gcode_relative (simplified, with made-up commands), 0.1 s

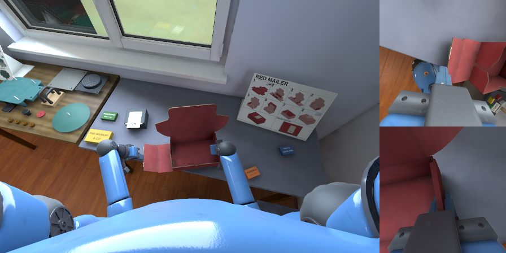R 446 -165 25, 42 3 -91, 8 -100 1, 13. L 395 244 56, 14 -37 -92, 4 -92 38, 0. Base. Head -2 59. Camera 94 -1 867, 51 -2 -86, -4 -100 0

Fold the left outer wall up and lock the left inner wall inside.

T1 G91 G1 X0.0 Y0.0 Z0.0 A0.0 B0.0 C0.0 S7.7
T2 G91 G1 X0.8 Y-9.8 Z5.1 A-3.8 B-0.6 C-0.5 S0.0
